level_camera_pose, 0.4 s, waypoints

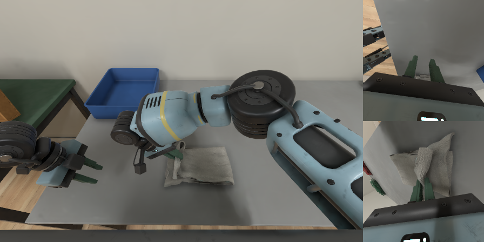R -12 454 233, 63 78 0, -78 63 0, 8. L -269 435 165, 35 94 6, 5 -8 100, 31. Base. Head 0 49. Camera 518, 0 75 66, 100 0 0
R497614308563578500422563500008 L433609291535594506505492600031 B500500500 E500500

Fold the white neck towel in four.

R496618308564576500424564500004 E500499
